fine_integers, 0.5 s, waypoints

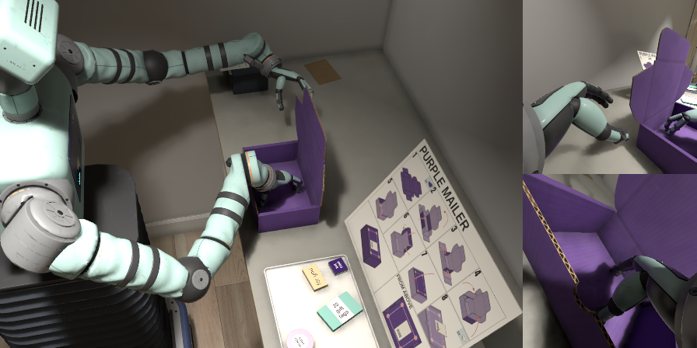R 524 34 862, 3 1 -100, 94 33 3, 81, tips 12 -10 103, 18 88 105, 3 91 105. L 609 247 975, -6 -82 -57, -93 25 -26, 55, tips 13 -5 105, 18 -73 106, 4 -73 105. Base. Camera 306 -824 1956, 13 65 -75, 98 -20 0
52427,3409,86248,18040,25510,317,8060,1204,-1000,10305,1765,8792,10464,296,9077,10458,60903,24707,97486,13097,-19784,9812,5487,1283,-546,10476,1756,-7307,10551,386,-7279,10494,0,0,0

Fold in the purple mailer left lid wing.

52472,3350,85403,18075,25616,124,8060,1262,-1012,10375,1760,8863,10450,364,8961,10560,64971,24006,97077,13757,-15607,10504,5461,1291,-602,10468,1752,-7327,10550,390,-7285,10489,19,-3,-1
